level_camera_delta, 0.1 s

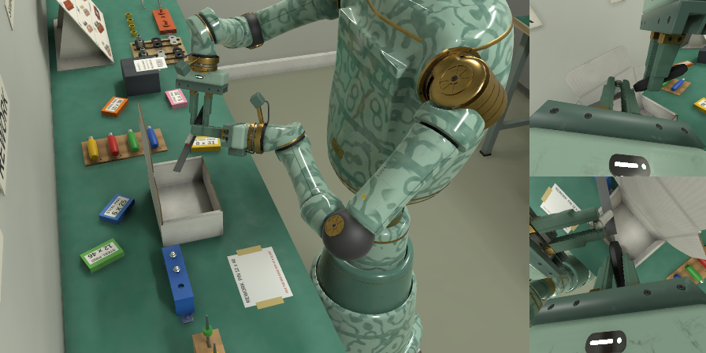R -131 741 1054, -8 94 -33, -97 0 25, 18. L -127 723 991, -97 6 25, 24 52 82, 13. Base. Camera 984, 2 65 76, 100 -3 0

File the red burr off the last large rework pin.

R506495525500500500482 L500500501500500500487
